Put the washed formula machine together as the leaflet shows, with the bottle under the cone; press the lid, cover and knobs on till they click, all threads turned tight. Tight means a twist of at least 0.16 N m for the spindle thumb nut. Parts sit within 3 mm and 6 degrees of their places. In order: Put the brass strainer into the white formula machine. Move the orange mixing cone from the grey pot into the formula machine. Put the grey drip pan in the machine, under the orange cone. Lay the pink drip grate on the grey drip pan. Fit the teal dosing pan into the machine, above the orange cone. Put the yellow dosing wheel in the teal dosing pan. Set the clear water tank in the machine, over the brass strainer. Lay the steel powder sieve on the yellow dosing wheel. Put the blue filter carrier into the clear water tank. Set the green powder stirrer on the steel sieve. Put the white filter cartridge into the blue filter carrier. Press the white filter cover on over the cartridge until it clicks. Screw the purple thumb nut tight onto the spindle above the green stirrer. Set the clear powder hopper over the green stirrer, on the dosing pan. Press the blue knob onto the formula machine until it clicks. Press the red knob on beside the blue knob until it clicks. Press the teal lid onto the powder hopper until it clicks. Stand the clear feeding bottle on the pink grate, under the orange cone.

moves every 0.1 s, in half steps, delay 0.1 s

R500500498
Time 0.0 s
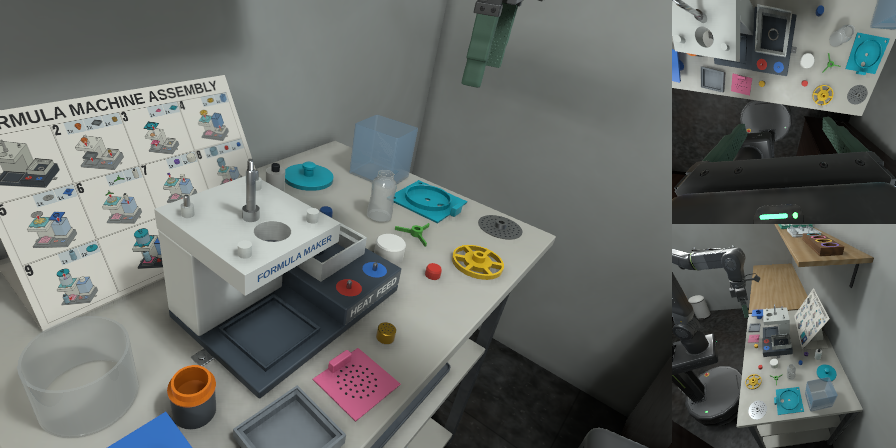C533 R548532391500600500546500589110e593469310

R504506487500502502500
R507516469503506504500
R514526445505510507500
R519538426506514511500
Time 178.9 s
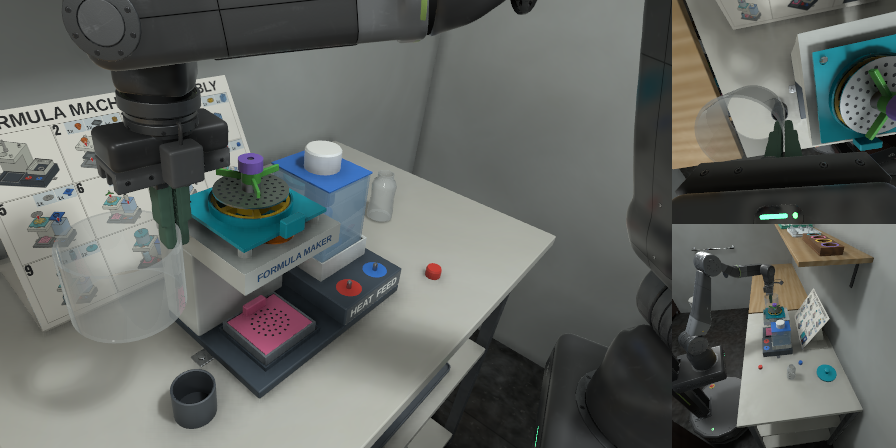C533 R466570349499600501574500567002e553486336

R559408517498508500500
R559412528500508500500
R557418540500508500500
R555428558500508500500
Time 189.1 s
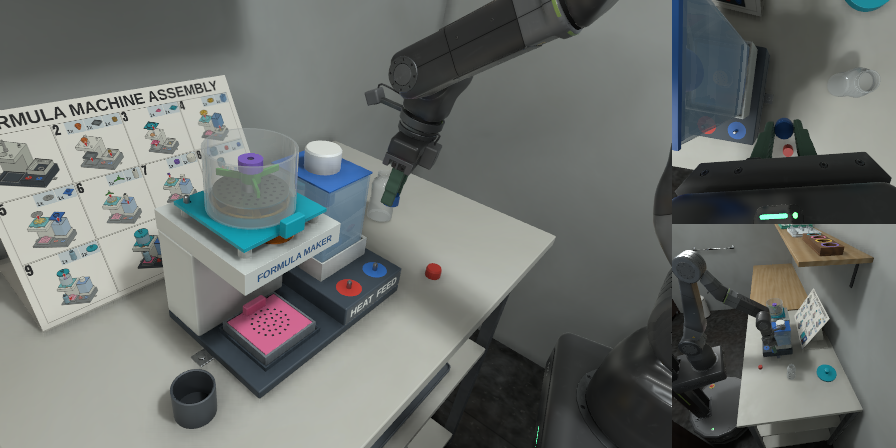C533 R533595422484598508546500589027e582476364

R478496404500528498500
R475514415498526500500
R477528429498522502500
R485544454
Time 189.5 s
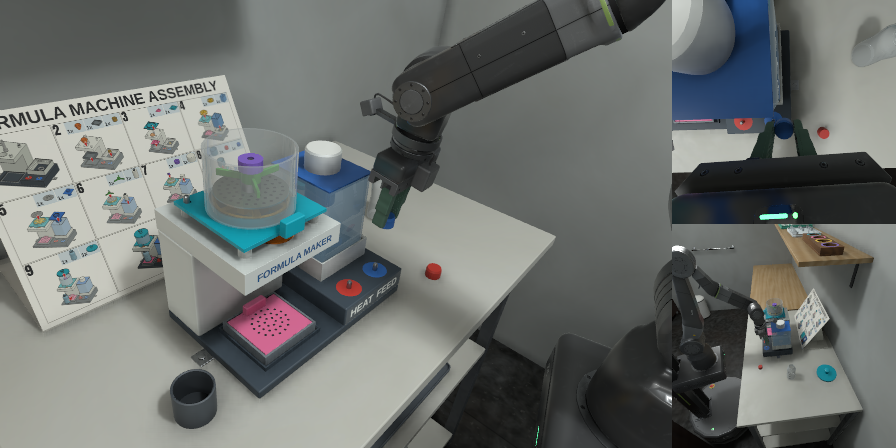C533 R528596402487599511563500577027e585472353

R494554477498504500500
R499552494
R500542500
R500524500
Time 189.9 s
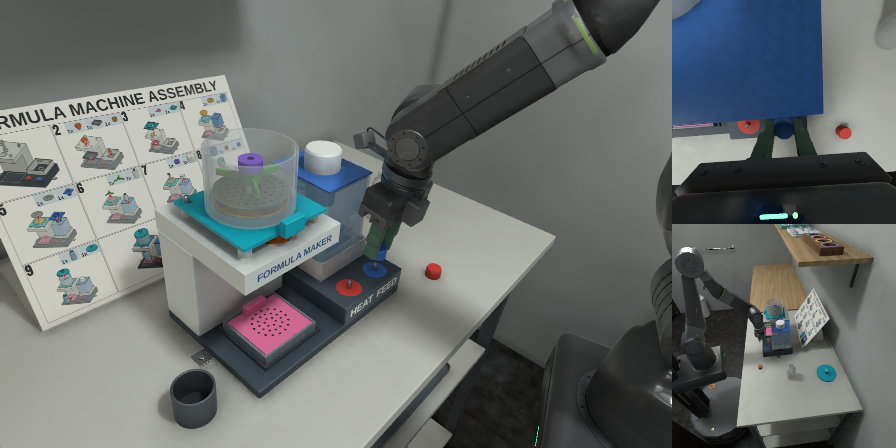C533 R527607398487599511566500575027e577475354

R502508500
hold
hold
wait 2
R502510500
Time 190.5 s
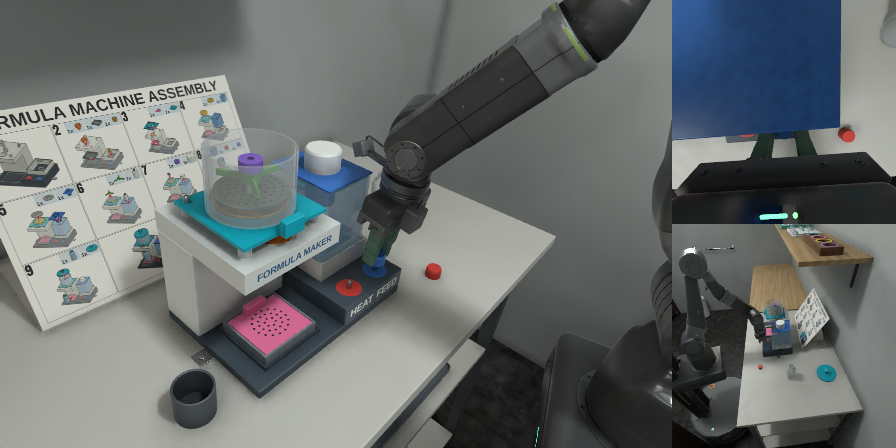C533 R527609398487599511566501575027e574476355

R502518500502500502500
R500520500
R500520500
R500518500
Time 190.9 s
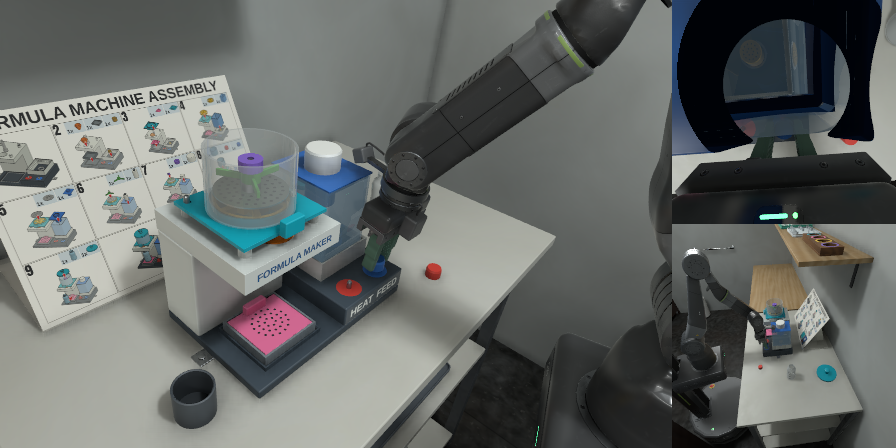C533 R527612398487598512566500575027e572477356

R500518500
R500524500
R500530500
R500530500
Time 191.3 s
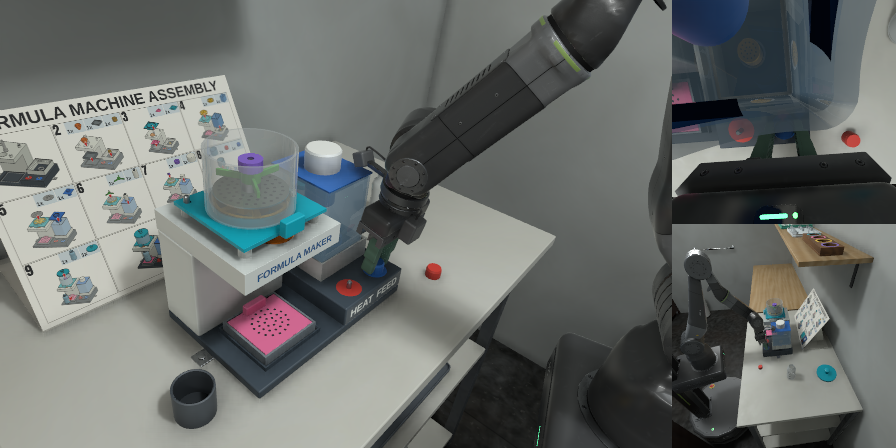C533 R527613398486598512566500575027e570478357

hold
hold
hold
R500510498
R500502498500500500513
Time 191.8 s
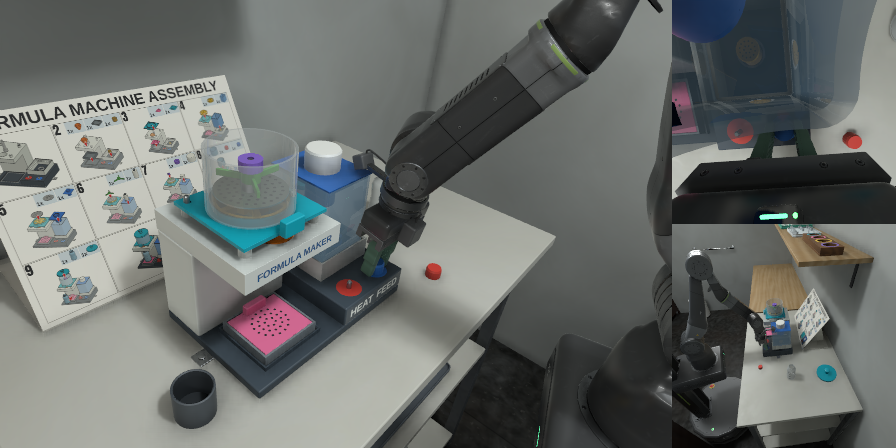C533 R527614398486598512566500575027e569478357

R502500498
hold
R500498498
hold
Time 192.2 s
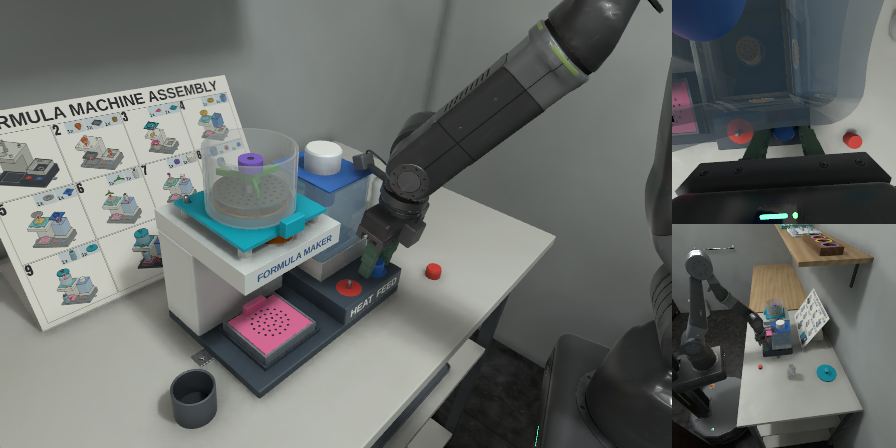C533 R527615398486598512566500575040e570478357

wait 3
R502500500
hold
R502500502
hold
R502500500
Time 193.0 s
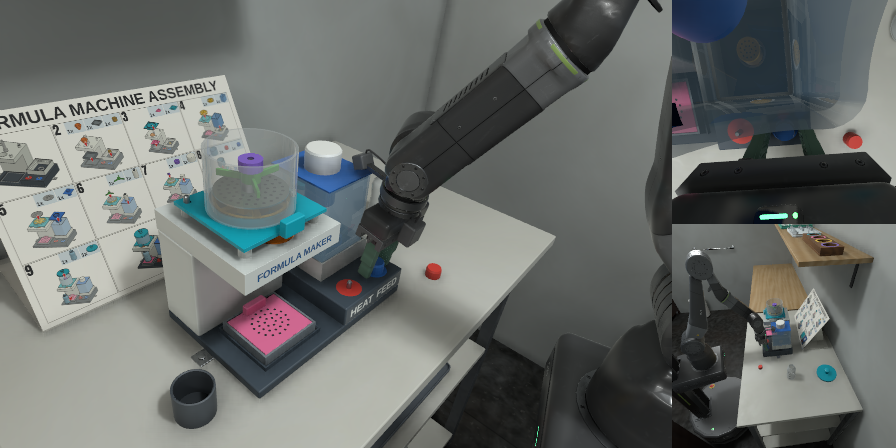C533 R527614398486598512566500575040e570478357

hold
R502496498
R502478498
R506456497502500500503
R512442500504496501500
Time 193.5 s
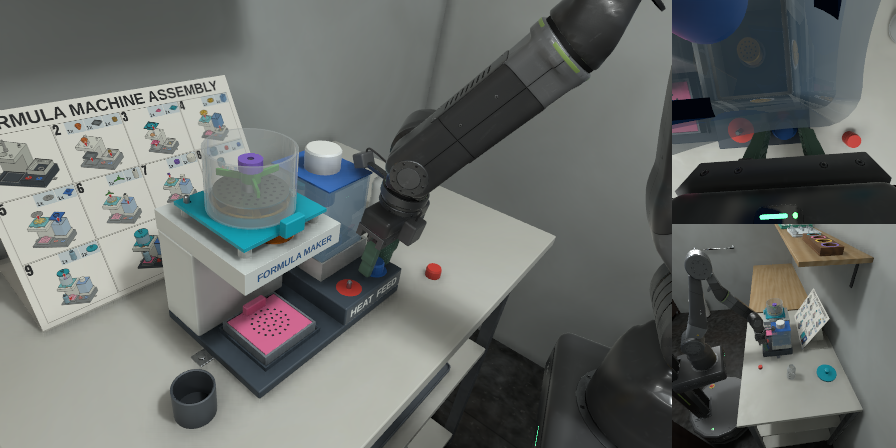C533 R527613398486598512566500575040e571477356

R519444505508492501500
R526468512516484498500
R531494518521478495500
R533506519521474495500
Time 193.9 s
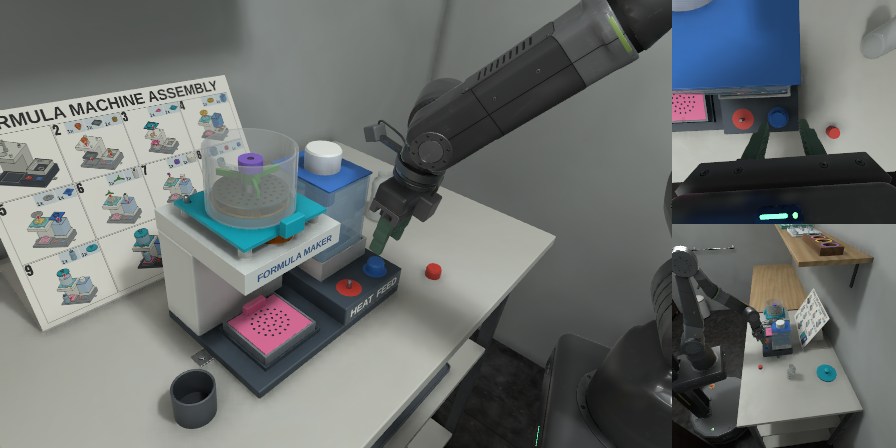C533 R531602399485597518561494579043e582473351

R535506519522474497500
R541506520520472497500
R543508518516474500500
R539508516506484511500
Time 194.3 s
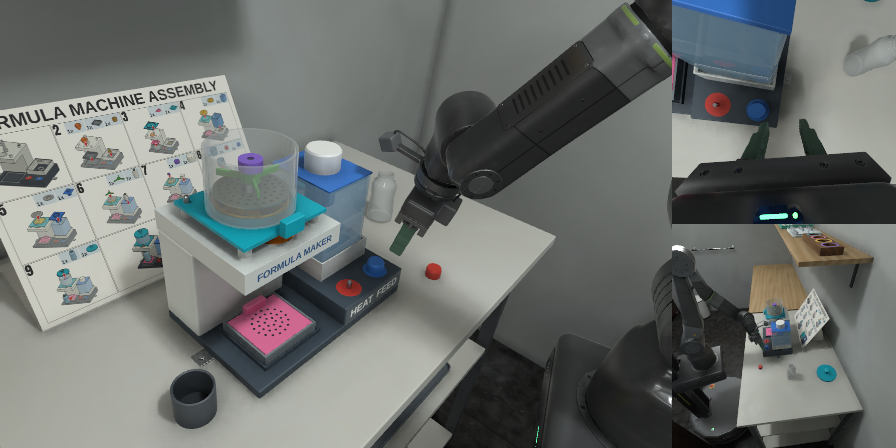C533 R539604403484594530543479588043e585472352

R534508513497496521500
R530506512492506526500
R526504508490512528500
R524502511490514530500
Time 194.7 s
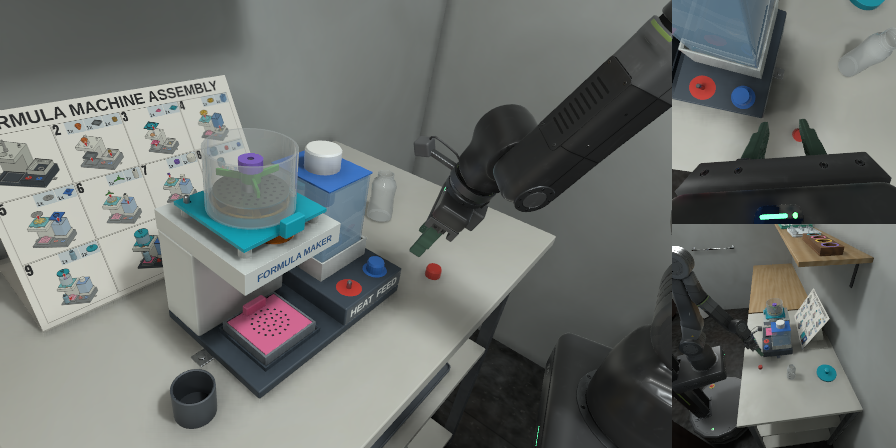C533 R546606406470591529541485590043e589472356

R528504512490514528500
R535506515492508517500
R541508516497498507500
R539518514498492500500
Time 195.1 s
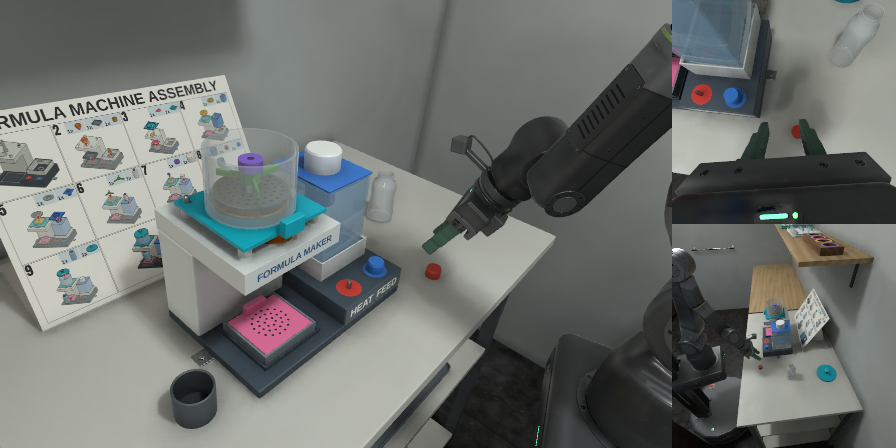C533 R552607409456586526551500586043e592473362

R532526511499492496500
R513534508
R499536504
R494524503
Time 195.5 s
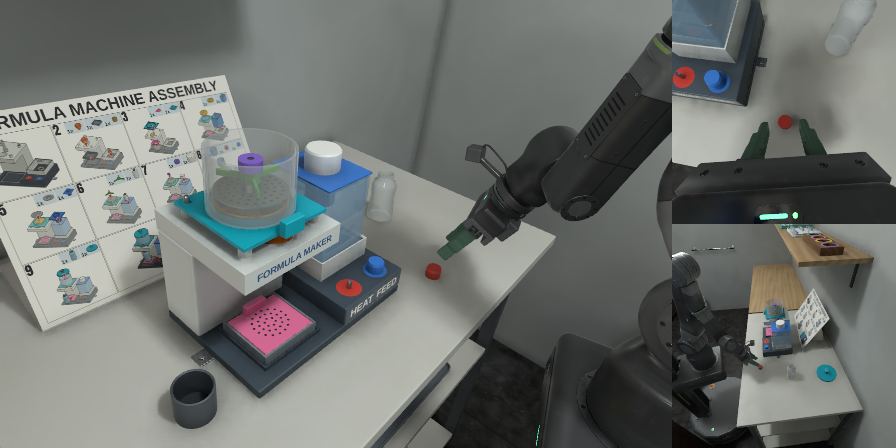C533 R559612412455586523546500589043e591475371

R498508502
hold
R500500498
hold
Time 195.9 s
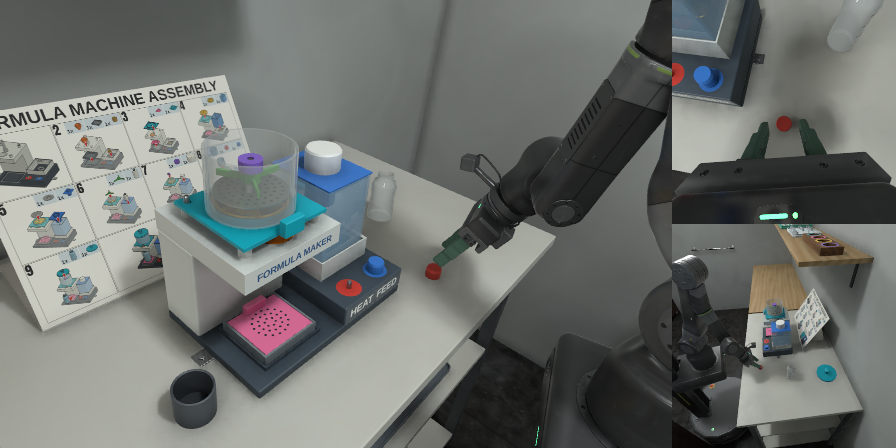C533 R558616412456587523546500589043e587477374

hold
hold
R494520501
R488538502
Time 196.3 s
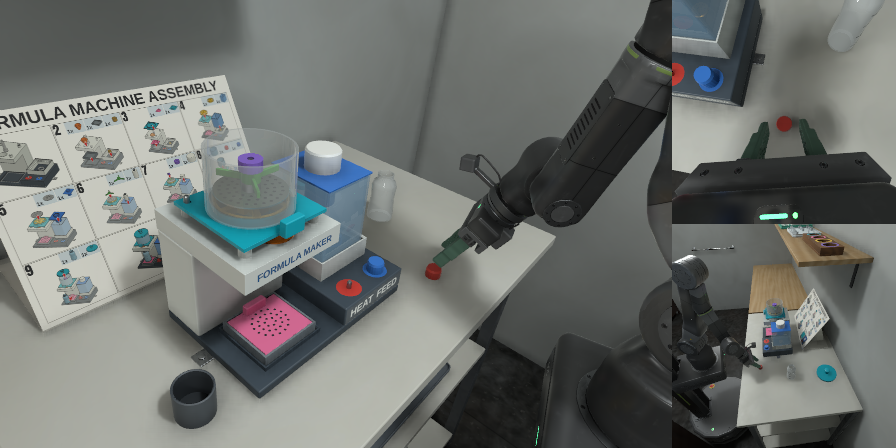C533 R558616412456586524546500589043e587477374

R488542504
R492534503500498500473
R496520501
R498508498
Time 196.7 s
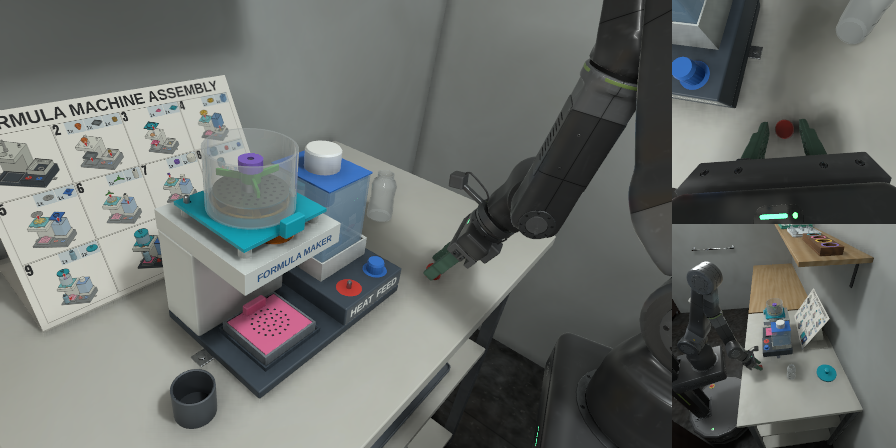C533 R556625413455587523546500589043e578484383

hold
hold
hold
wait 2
R498478498
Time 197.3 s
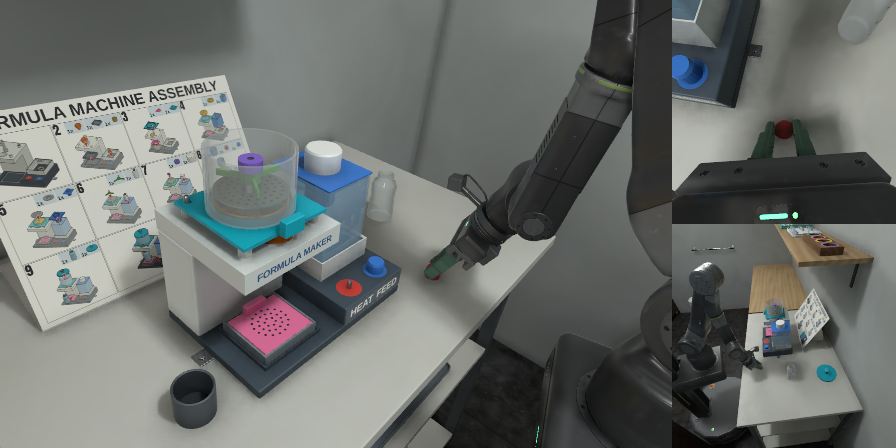C533 R556625413455587523546500589025e577485384

R493458495502500500500
R484450488510492499500
R473454484520484499500
R466458479524480500500
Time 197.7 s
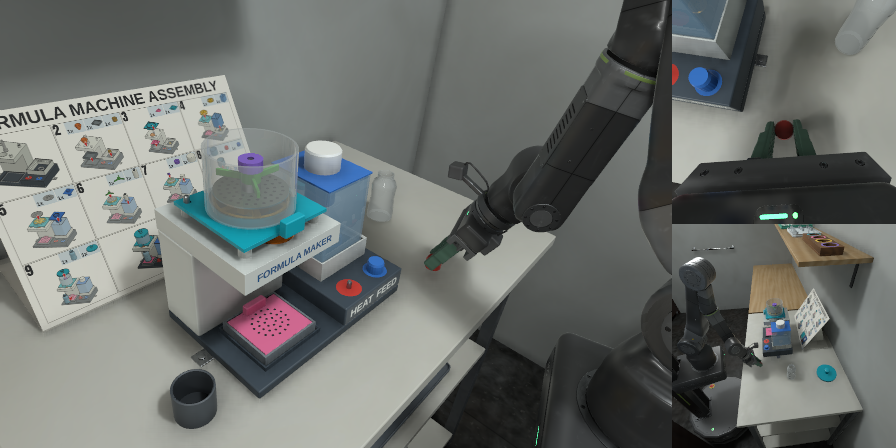C533 R554618412455586525543497590025e581479375

R462460475524478498500
R458462474520478497500
R457464472513480494500
R459468468502482486500
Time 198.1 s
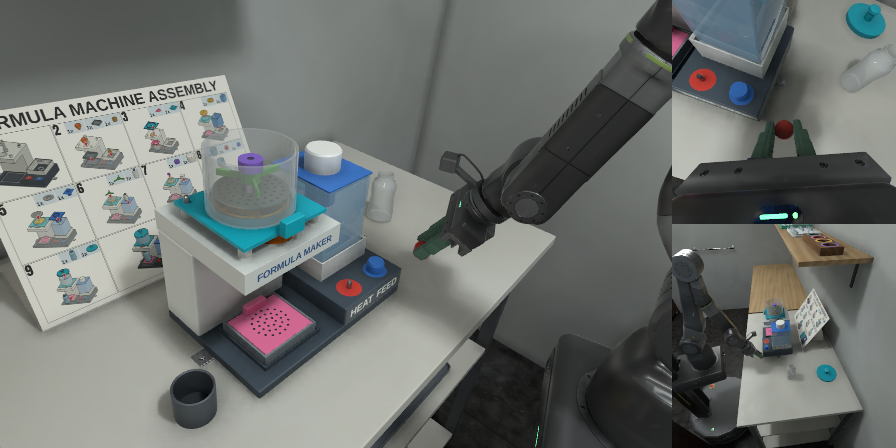C533 R545609407452582532529480594025e583474361

R460474465492482477500
R460480465488484475500
R458484464487484482500
R452488461487484494500
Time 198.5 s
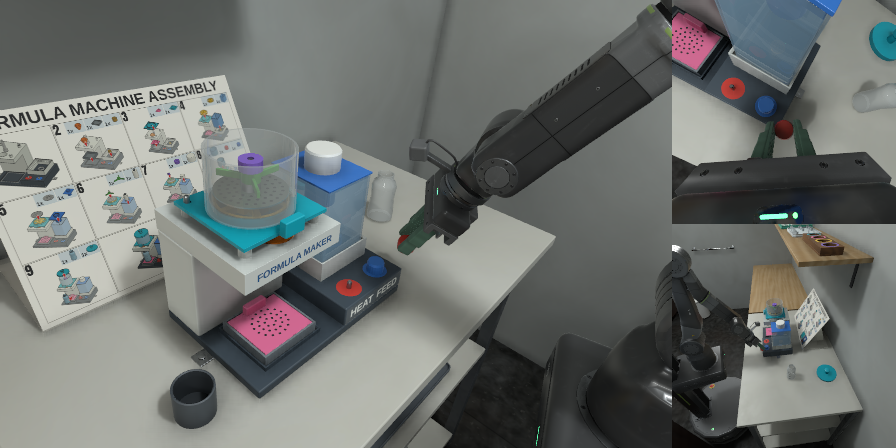C533 R537603401460589524513480597025e589471351

R447492459486484504500
R445498458485484510500
R445502460484484515500
R450508463482486515500
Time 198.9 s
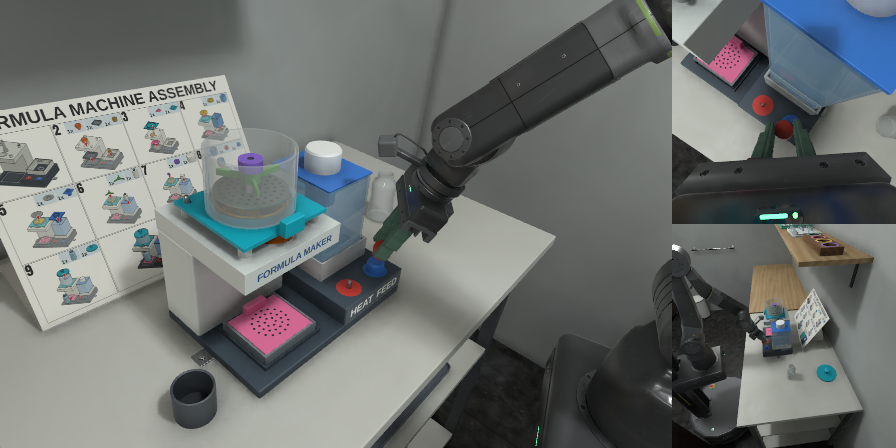C533 R525602392458590510501490599025e587471350

R457512470484490513500
R471524480491494507500
R486532490
R497524496
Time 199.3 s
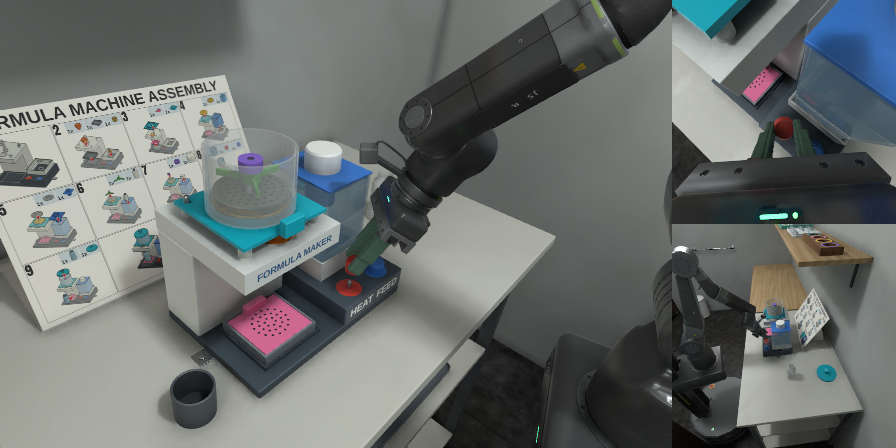C533 R516605385450587497494500600025e581474354

R502510500
hold
hold
hold
R502508500
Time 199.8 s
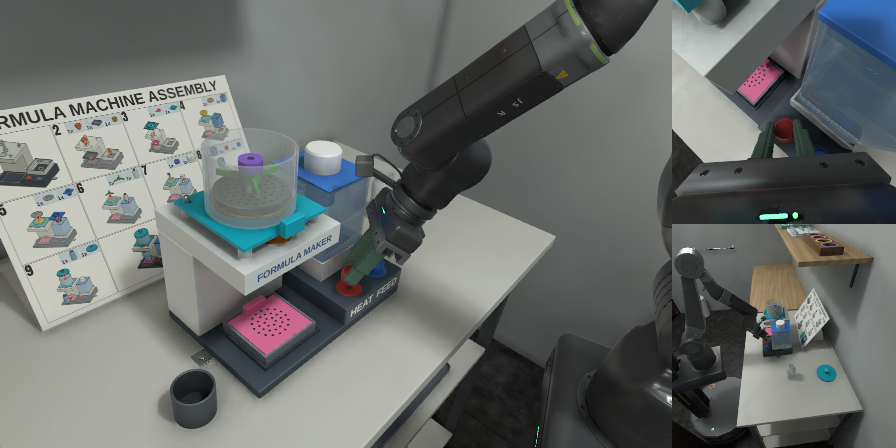C533 R515608385450587497494500600025e578475356

R502518502
R500520502
R500518500
R500516500
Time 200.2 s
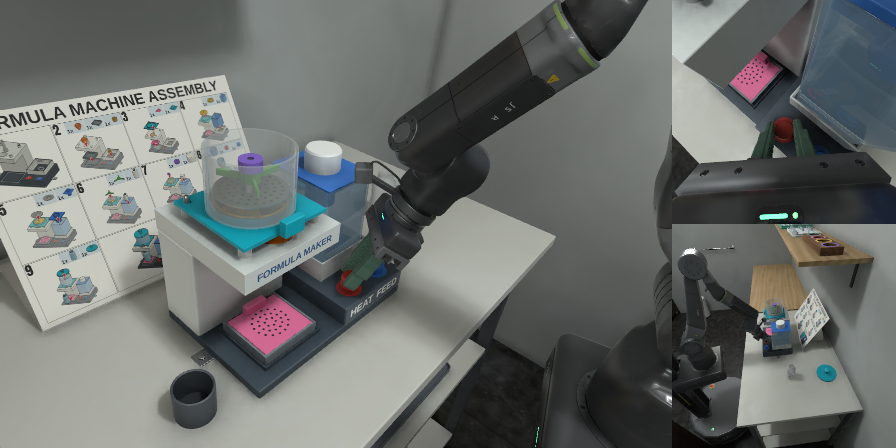C533 R515611385450587497494500600025e575476358

R500518500
R498524500
R498530498
hold
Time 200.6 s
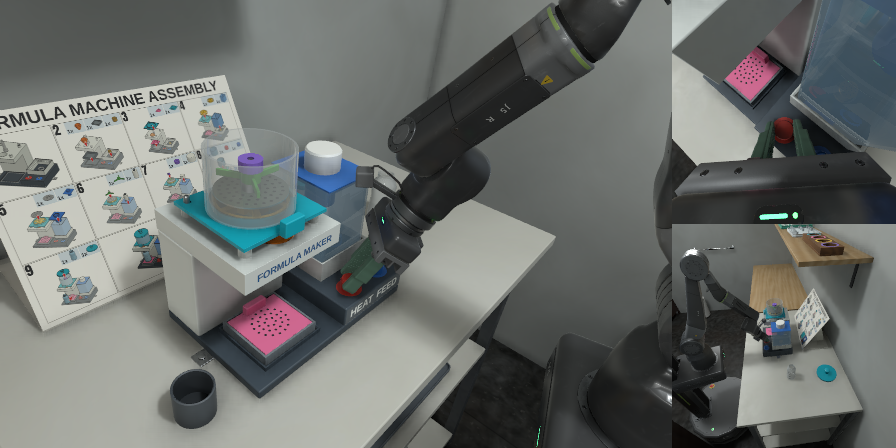C533 R515613385449586497494500600025e574477359

hold
R498524500
hold
R498520500
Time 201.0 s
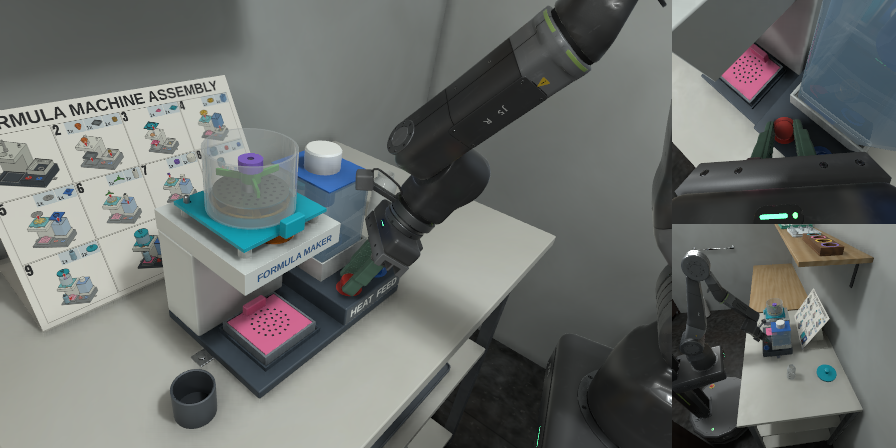C533 R515613385449586497494499600026e573477360

R500510500500500498500
R502500500500500500514
R502498500
hold
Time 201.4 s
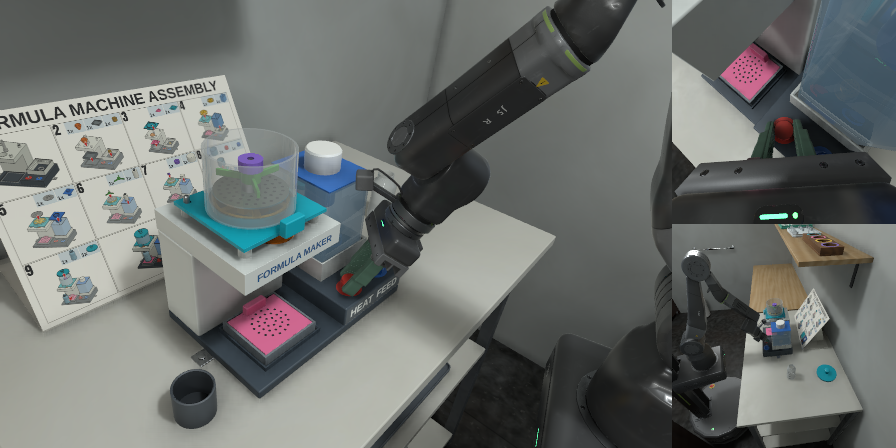C533 R515614385448586497494500600025e573477360

hold
hold
hold
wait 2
R506474499
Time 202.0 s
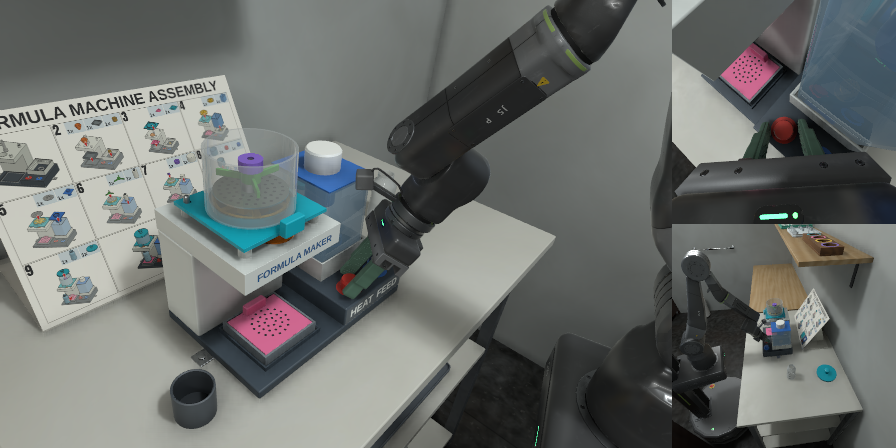C533 R515613385449586497494500600039e573477360

R510446500
R512418498
R508400499
R504390499
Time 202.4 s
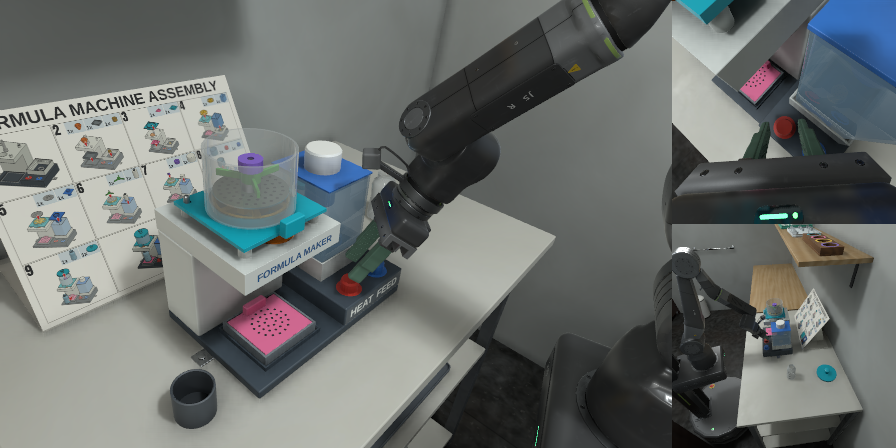C533 R517603385449586497494500600039e584473353

R502390502500500500506
R504394512500502500500
R506402529500504500500
R513432563499510496500
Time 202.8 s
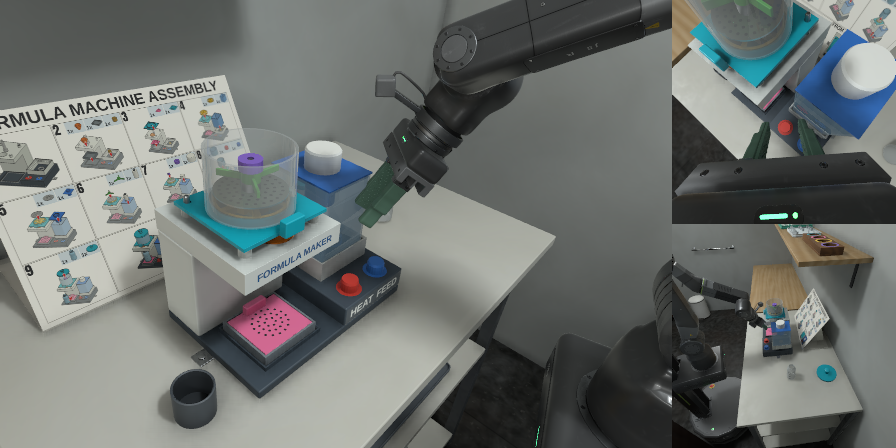C533 R518579386449586497494500600039e603469342

R520464594501518492500
R523488610500522490500
R521500612500520490500
R515516611499520490500
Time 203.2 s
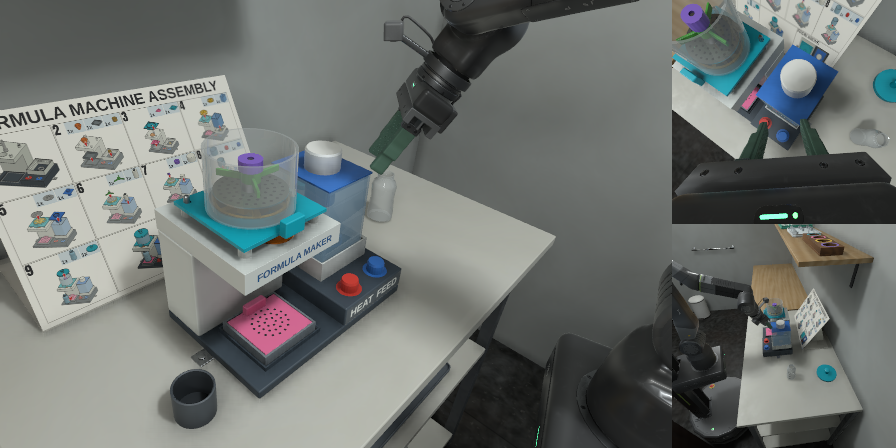C533 R522569404453588503506500600045e604469344

R506530608499522490500
R502538607499522490500
R500540605499522490500
R495542604499520492500
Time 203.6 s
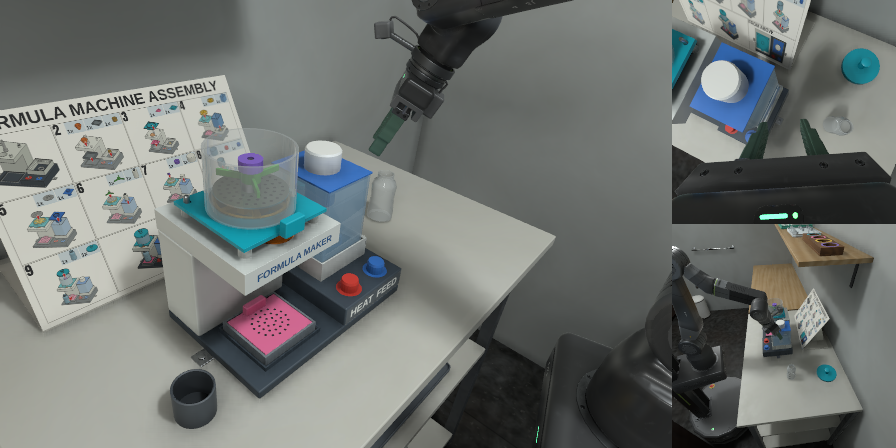C533 R524574428461592508521501598045e592472357

R487544601499520492500
R480544598499522490500
R474542597499522490500
R466542594499522492500
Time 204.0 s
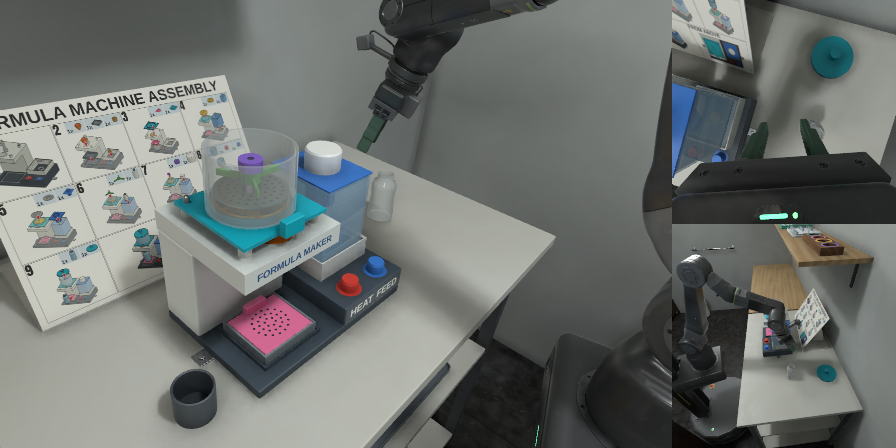C533 R522583451469594511536501593045e579480375

R461542591497520492500
R455540588497520492500
R451538588497522492500
R448538585497522492500
